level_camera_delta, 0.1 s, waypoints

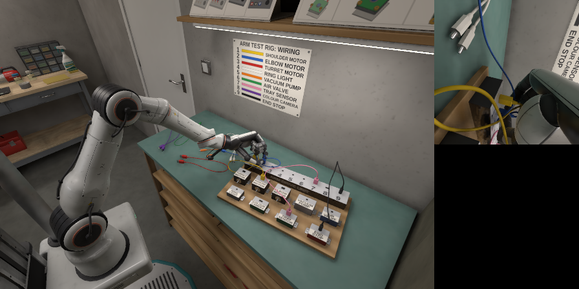R 174 662 731, 73 48 -49, 57 -3 82, 0, tips 24 53 154, 26 81 157, 9 64 89, -15 61 79, -32 59 72. Base. Camera 731, -4 60 80, 100 7 0

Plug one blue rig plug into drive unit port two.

R499505498500501500501t502519490i504479487m500499501r500500500l501500500 B500499500
